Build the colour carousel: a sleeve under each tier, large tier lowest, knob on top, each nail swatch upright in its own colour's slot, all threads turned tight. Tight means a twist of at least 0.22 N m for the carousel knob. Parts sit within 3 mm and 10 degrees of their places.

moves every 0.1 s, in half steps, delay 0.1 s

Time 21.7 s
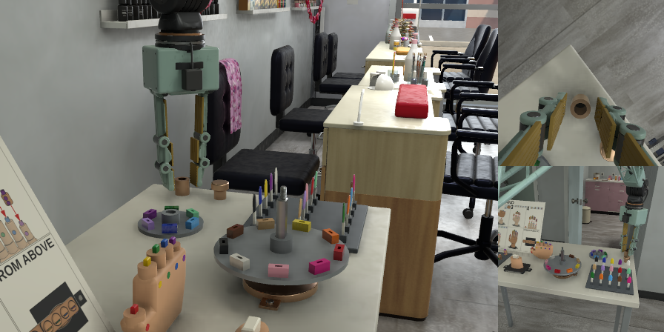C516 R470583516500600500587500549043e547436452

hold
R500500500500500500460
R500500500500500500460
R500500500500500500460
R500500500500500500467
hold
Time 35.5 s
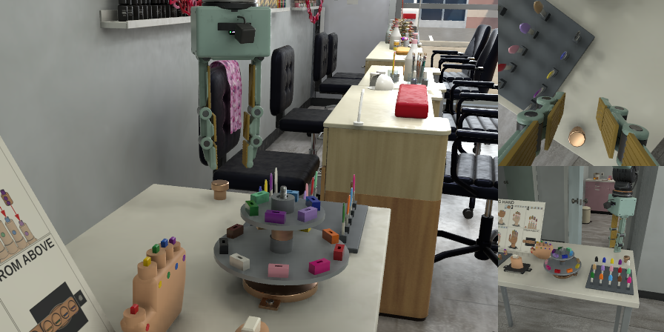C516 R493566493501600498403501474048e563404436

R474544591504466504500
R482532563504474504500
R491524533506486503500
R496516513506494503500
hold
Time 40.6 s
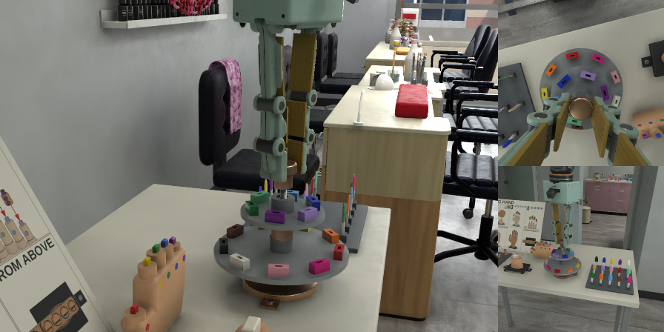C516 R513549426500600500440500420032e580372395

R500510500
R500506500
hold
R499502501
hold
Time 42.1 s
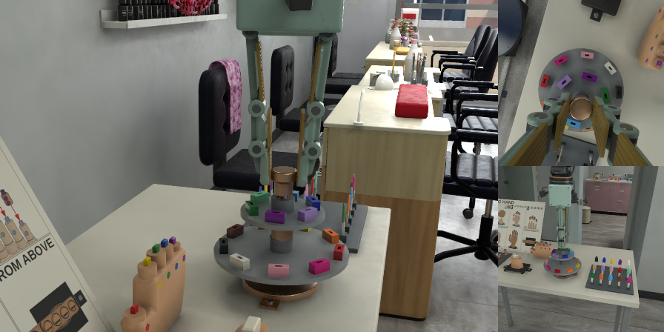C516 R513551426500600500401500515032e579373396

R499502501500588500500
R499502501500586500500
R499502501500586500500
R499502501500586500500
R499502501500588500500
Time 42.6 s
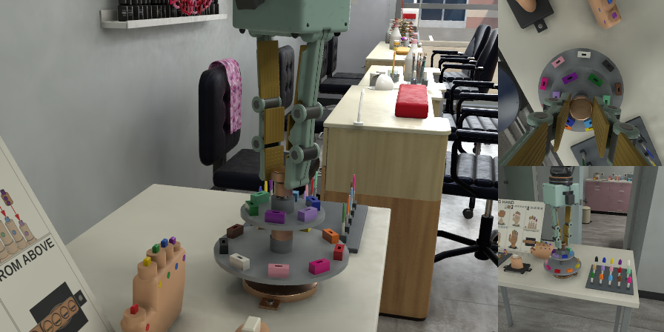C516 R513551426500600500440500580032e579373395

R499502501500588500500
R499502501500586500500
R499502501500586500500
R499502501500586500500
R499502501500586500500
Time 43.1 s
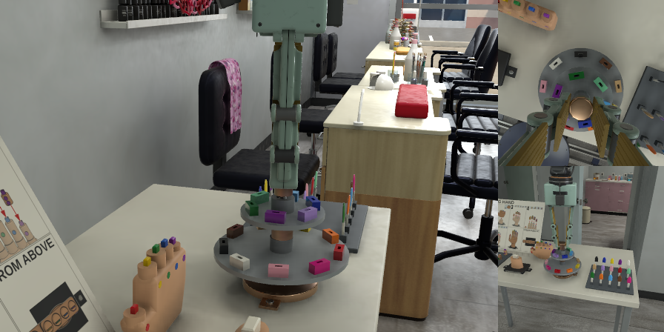C516 R513551426500600500513500599032e579373395

R499502501500586500500
R499502501499588501500
R499502501500588503500
R499502501501586501500
R499502501500586500500
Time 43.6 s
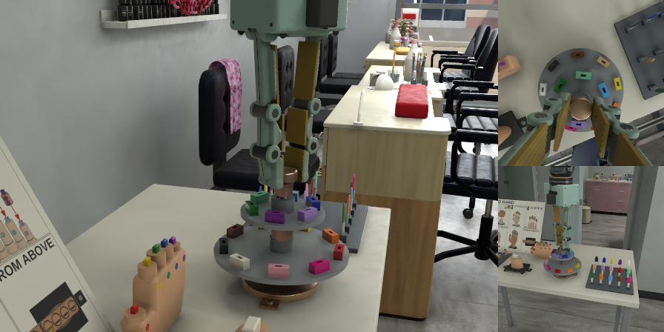C516 R513551426500600500579500561032e579373395

R499502501499586501500
R499502501499588501500
R499502501500586500500
R499502501500586500500
R499502501501586501500
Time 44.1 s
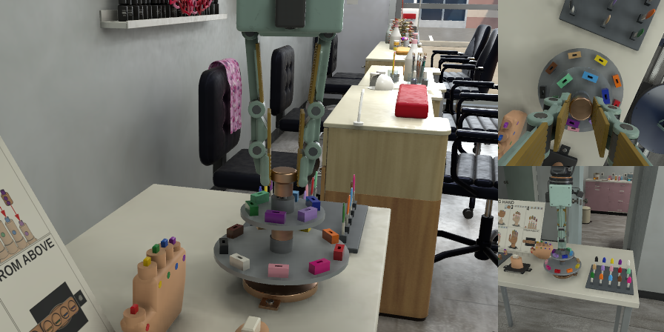C516 R513551426500600500599500489032e579374396

R499502501501588501500
R499502501500588500500
R499502501499586501500
R499502501500586503500
R499502501501586501500
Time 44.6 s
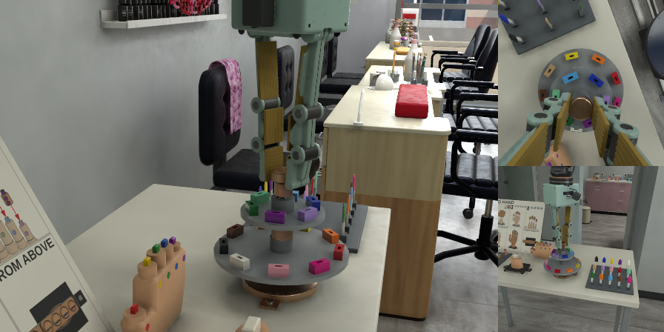C516 R513551426500600500563500423032e579374396

R499502501500586500500
R499502501500586500500
R499502501501588501500
R499502501501578501500
R499502501500544500500
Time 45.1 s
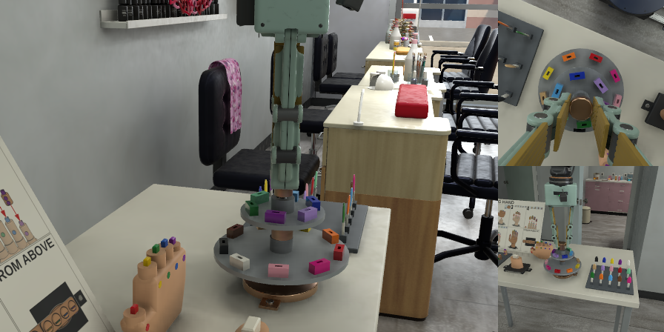C516 R513551426500600500491500400032e579374396

R499502501500516500500
hold
hold
R499502501501500501512
hold
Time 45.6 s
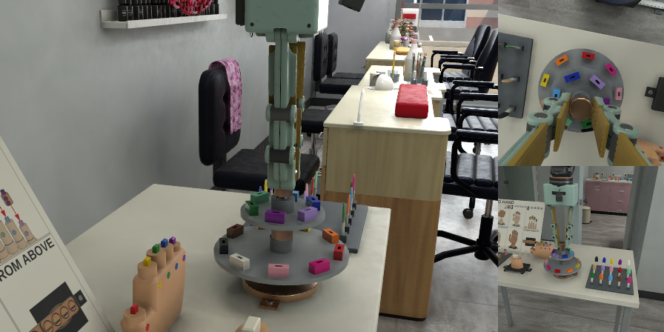C516 R513551426500600500478500402032e579374396

hold
hold
R501500499500490500500
R500500500500458500500
R500500500500430500500
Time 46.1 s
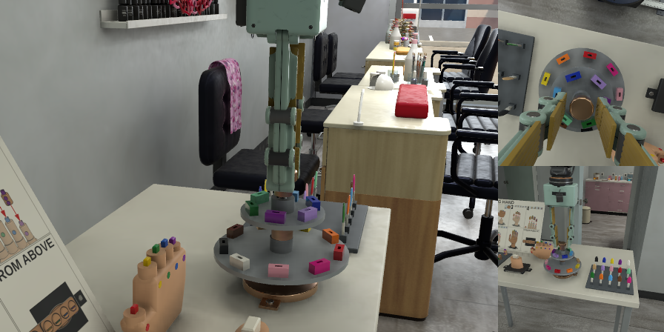C516 R513551426500600500484500401044e579374396

R500498500500416500500
R500500500500414500500
R500500500500414500500
R500500500500414500500
R500500500500414500500
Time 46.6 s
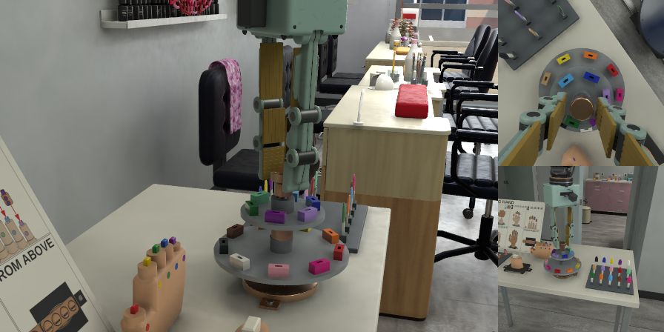C516 R512551426500600500556500417044e579374396

R500500500500414500500
R500500500500416500500
R500498500500416500500
R500500500500414500500
R500502500501414499500
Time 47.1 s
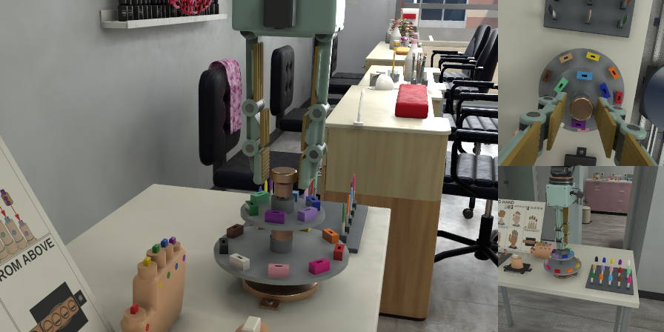C516 R512551426500600500598500480044e579373396

R500500500501416499500
R500500500500416500500
R500500500500414500500
R500500500500414500500
R500500500500414500500
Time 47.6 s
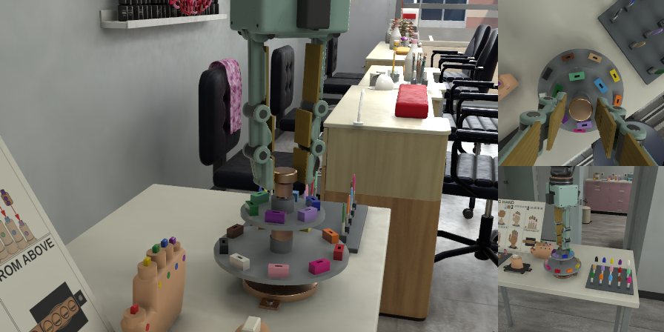C516 R513551426500600500584500554044e579374396

R500500500500416500500
R500500500500416500500
R500500500500414500500
R500500500500414500500
R500500500500416500500
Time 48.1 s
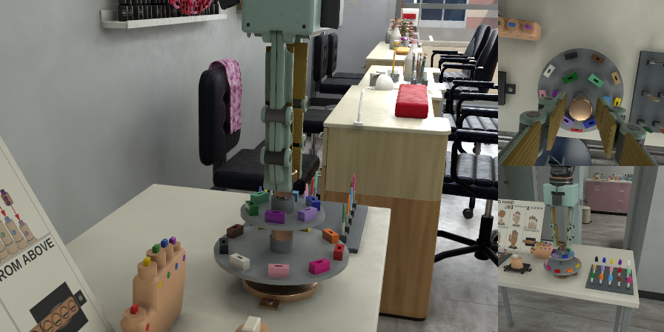C516 R513551426500600500522500598044e579374396

R500500500500416500500
R500500500500414500500
R500500500500414500500
R500500500500414500500
R500500500500416500500
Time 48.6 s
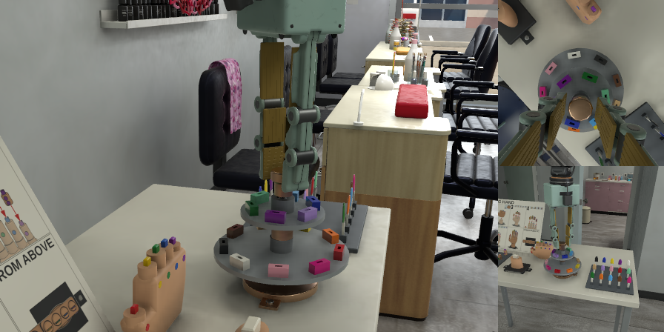C516 R512551426500600500447500585044e579374396

R500500500500416500500
R500500500501414501500
R500500500501414501500
R500500500500416500500
R500500500500416500500
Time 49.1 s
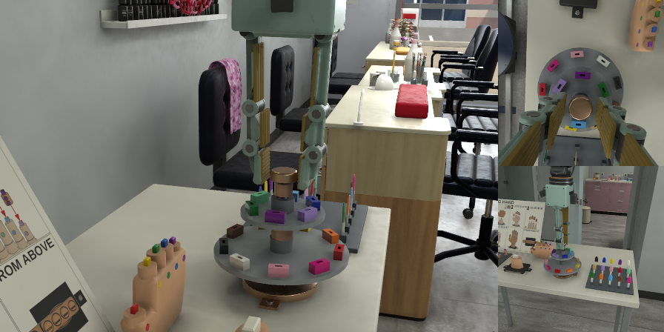C516 R512551426500600500403500524044e579373396

R500500500500416500500
R501500499500414500500
R500500500500414500500
R500500500500414500500
R500500500500416500500
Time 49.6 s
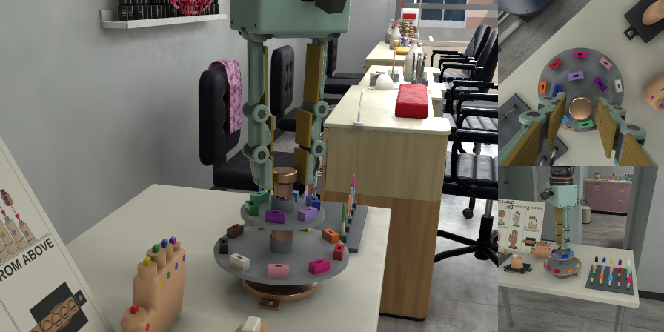C516 R513551426500600500414500449044e579374396

R500500500500432500460
R500500500500464500460
R500500500500488500460
hold
R500500500500500500466
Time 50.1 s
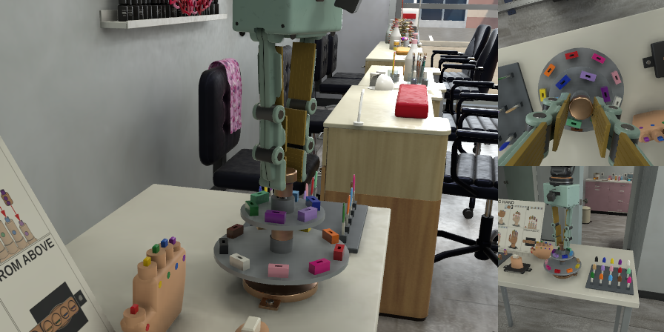C516 R512551426500600500440500420033e579374396

hold
R500500500500516500500
R500500500500550500500
R500500500500576500500
R500500500500584500500
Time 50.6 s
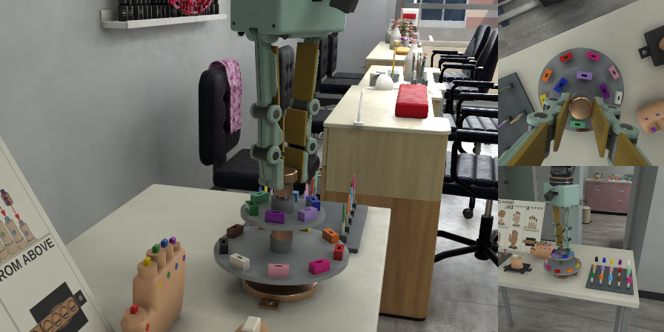C516 R513551426500600500424500435032e579374396

R500500500500584500500
R500500500500586500500
R500500500500586500500
R500500500500586500500
R500500500500586500500
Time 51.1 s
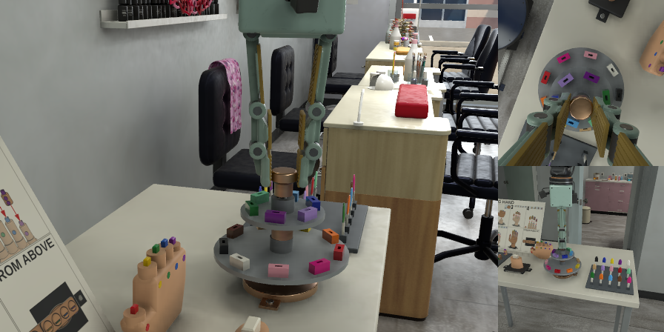C516 R513551426500600500400500507032e579374396

R499500499500586500500
R497500500500584500500
R497500500500584500500
R499500501499586501500
R497500500499586501500
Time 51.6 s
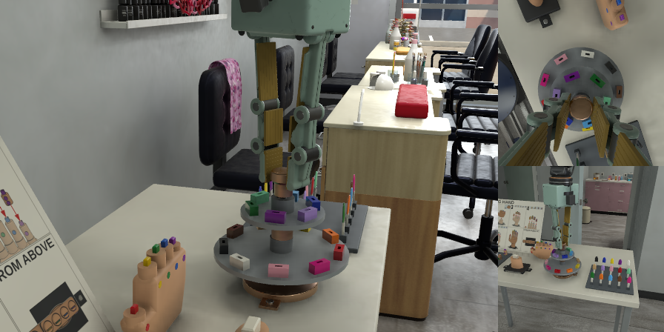C516 R513551426500600501433500575032e579374395

R497500500499586501500
R497500500500584500500
R497500500500584500500
R497500500500586500500
R497500500499586501500
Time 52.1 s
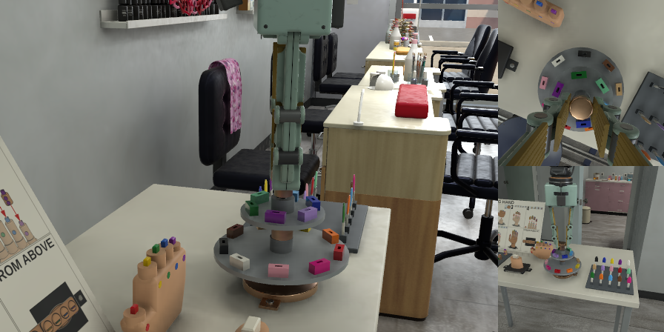C516 R513551426500600500504500600032e579374395

R499500501499586501500
R499500501500586500500
R497500503500584500500
R499500501500584500500
R499500501501586501500
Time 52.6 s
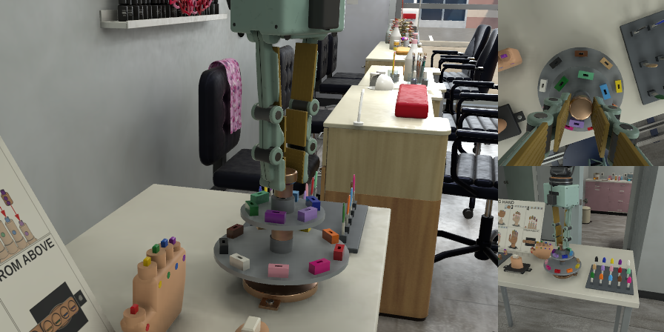C516 R513551426501600500573500568032e578374396

R499500501501586501500
R499500501501586501500
R497500503500586500500
R499500501499586501500
R500500503499586501500
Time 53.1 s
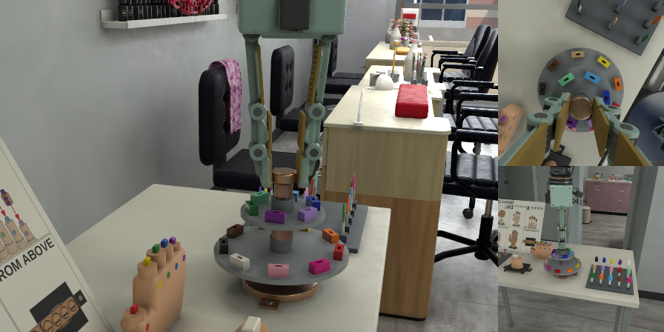C516 R513551426500600500600500497032e578374395

R500500503501584501500
R500500503501584501500
R500500503500586500500
R500500503500586500500
R500500503501586501500
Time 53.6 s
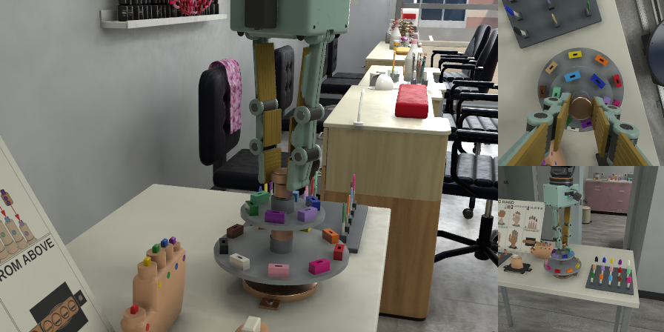C516 R513551426500600499569500428032e578374396

R500500503500584500500
R500500503500586500500
R501500501501586499500
R501500501500584500500
R501500501500564500500
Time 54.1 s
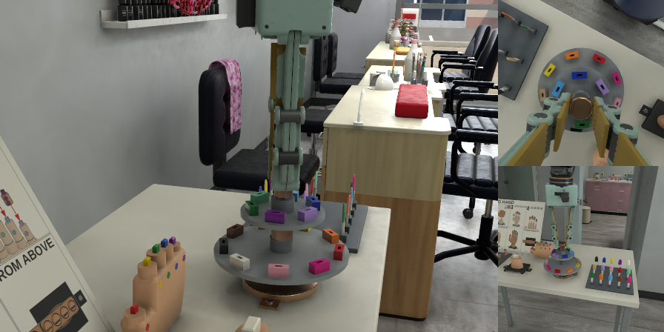C516 R512551426500600500500500400032e578374396

hold
R500500500501506499500
hold
hold
R501500501500500500512
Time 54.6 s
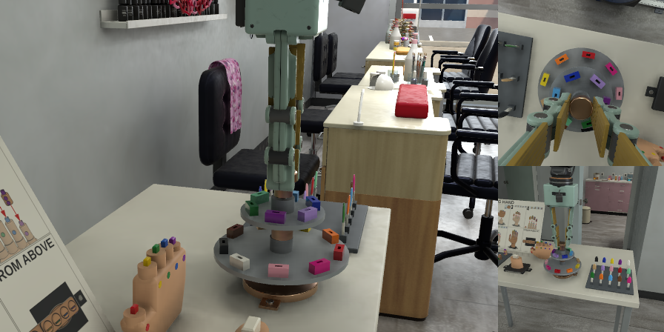C516 R512551426500600500479500402032e578374396

hold
hold
R500500500
hold
R500500500500478500500
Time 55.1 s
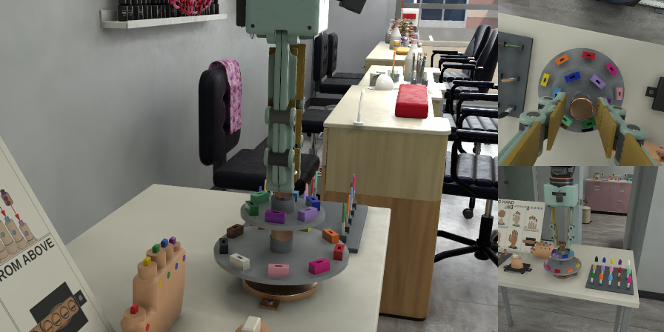C516 R513551426500600500479500402044e579374396

R500500500500446500500
R500500500500422500500
R500500500500414500500
R500500500500414500500
R500500500500414500500
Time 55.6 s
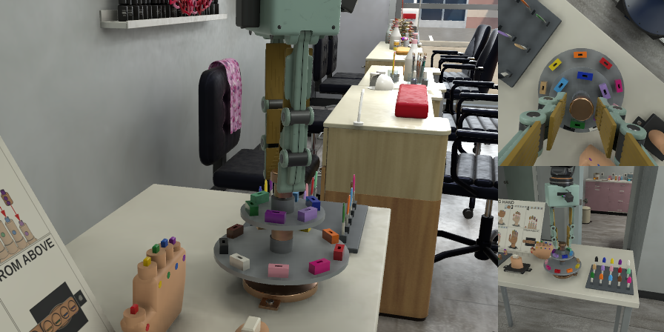C516 R513551426500600500534500406044e579374396

R500500500500414500500
R500500500501416501500
R500500500501416501500
R500500500500416500500
R500500500500414500500
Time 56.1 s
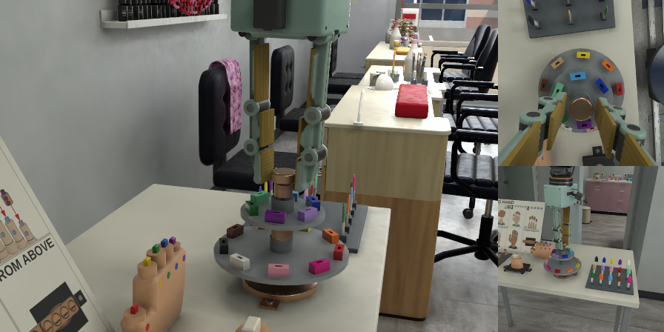C516 R513551426499600500590501457044e579374396

R500500500500414500500
R500500500500414500500
R499500501501416499500
R500500500501416499500
R500500497500414500500
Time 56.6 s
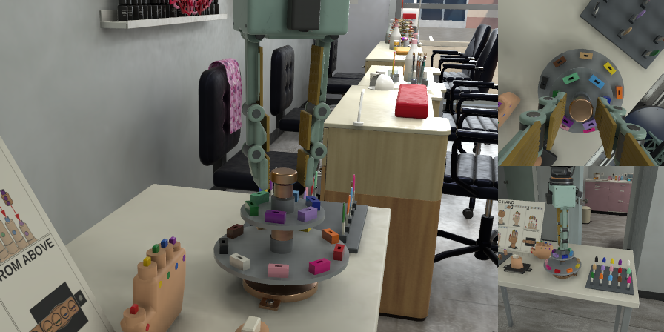C516 R512552426500600500595500532044e579374396

R500500500500414500500
R500500500500416500500
R500500500500416500500
R500500500500414500500
R500500500500414500500
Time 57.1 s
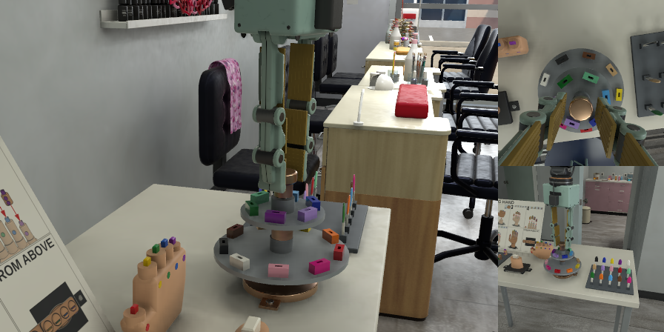C516 R512552426500600500545500589044e579374396

R500500500500414500500
R500500500500416500500
R500500500500416500500
R500500500500416500500
R500500500500414500500
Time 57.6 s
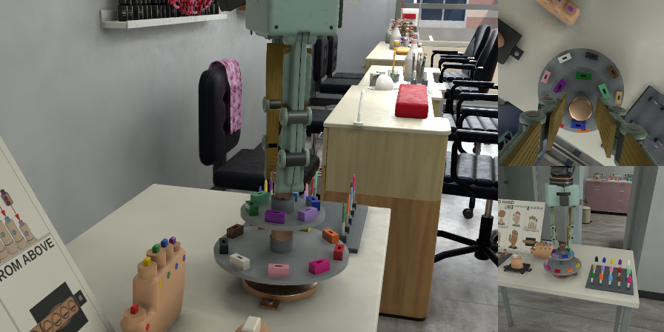C516 R513551426500600500470500595044e578374396

R500500500500414500500
R500500500501414501500
R500500500501416501500
R500500500500416500500
R500500500500414500500
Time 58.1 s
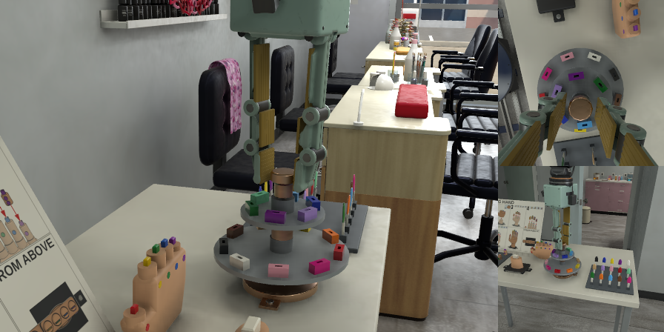C516 R513551426499600500412500547044e579374396

R500500500500414500500
R500500500500416500500
R500500500500416500500
R500500500500414500500
R500500500500414500500
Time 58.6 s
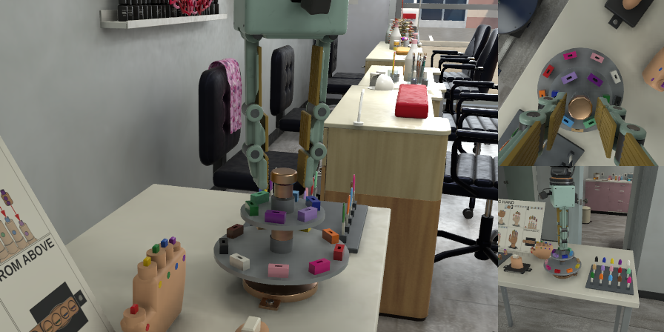C516 R512552426500600500404500472044e578374396

R500500500500416500500
R500500500500418500460
R500500500501442501460
R500500500501474501460
R500500500500496500461
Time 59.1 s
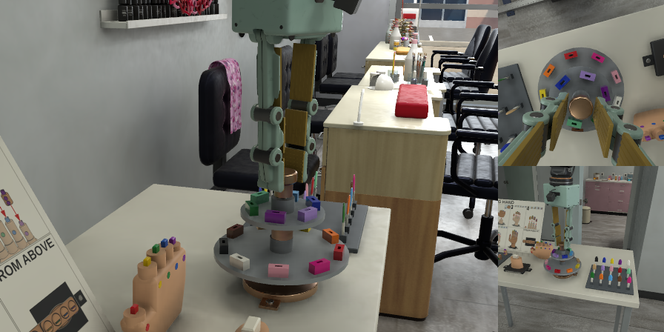C516 R512552426500600500440500420033e579374396

hold
hold
R500500500500504500500
R500500500500528500500
R500500500500560500500
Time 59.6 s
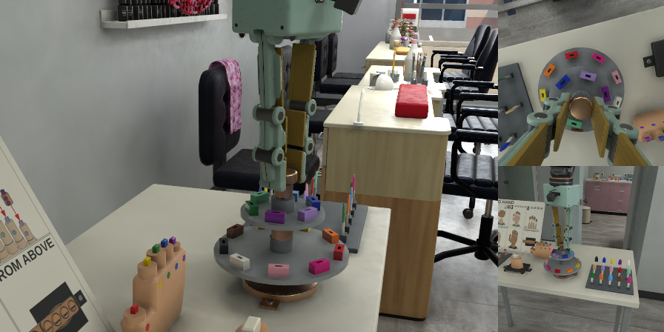C516 R512552426500600500438500421032e578374396

R500500500500582500500
R500500500500586500500
R500500500500586500500
R500500500500584500500
R500500500500586500500
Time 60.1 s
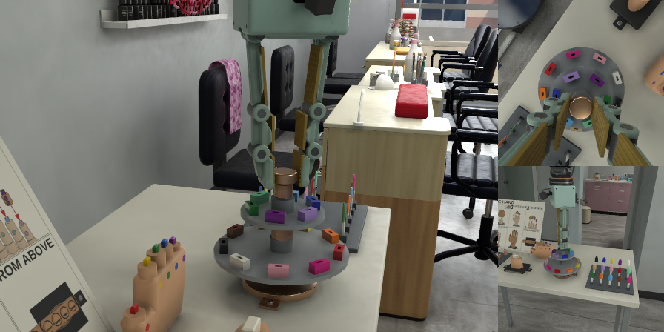C516 R513552426500600500402500482032e578374396

R499500499500586500500
R499500499500586500500
R499500499500584500500
R499500499499584501500
R497500500499586501500
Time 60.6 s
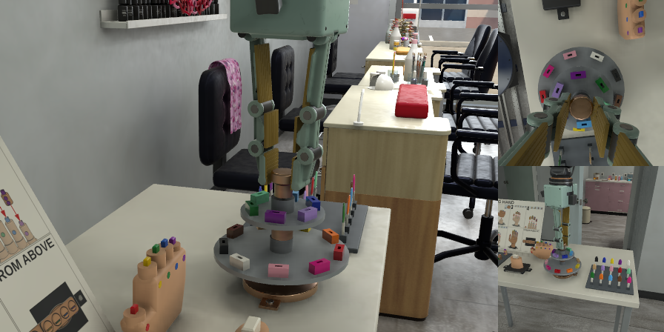C516 R513552426500600501417500556032e578374396

R497500500499586501500
R497500500500586500500
R497500500500586500500
R497500500499584501500
R497500500499584501500
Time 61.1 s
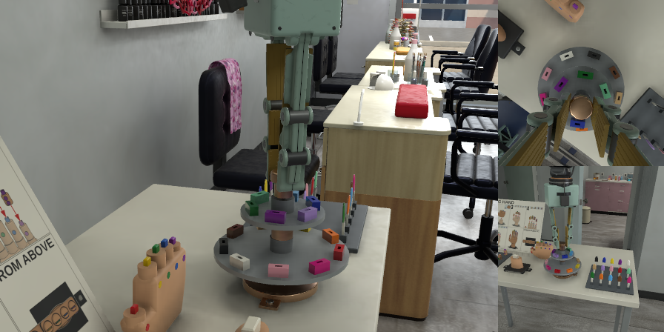C516 R513552426501600500480500598032e578374396

R496500502499586501500
R496500502500586500500
R496500502500586500500
R496500502501586501500
R497500503501584501500
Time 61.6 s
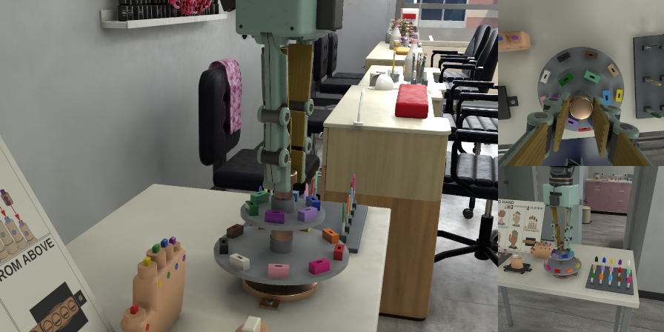C516 R513552426501600500555500584032e578374396

R497500503501584501500
R497500503500586500500
R497500503500586500500
R497500503501586501500
R497500503501586501500
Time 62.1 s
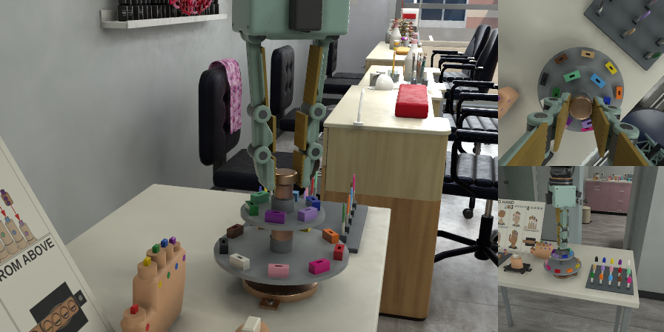C516 R513552425500600500598500522032e578374396

R499500504501584501500
R499500504499584501500
R499500504500586500500
R500500503501586501500
R500500503503586500500
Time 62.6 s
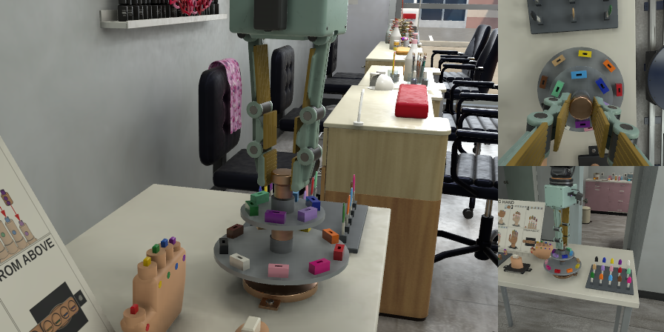C516 R512552426500600499585500447032e578374396

R500500503500584500500
R500500503500586500500
R500500503500586500500
R501500501500586500500
R501500501500584500500
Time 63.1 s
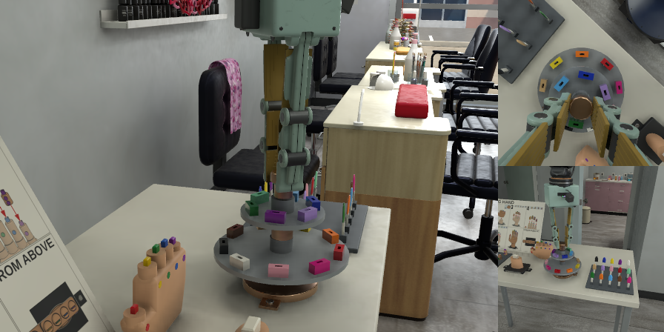C516 R512552426500600500524500403032e578374396

R501500501500580500500
R501500501500552500500
hold
hold
hold
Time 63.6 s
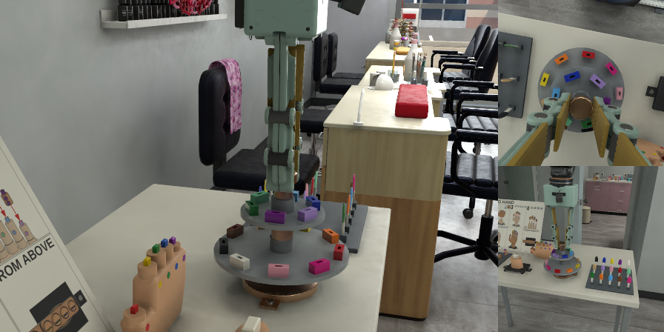C516 R512552426500600500478500402032e578374396

R501500501500500500512
hold
hold
hold
R500500500500480500500
R500500500500448500500
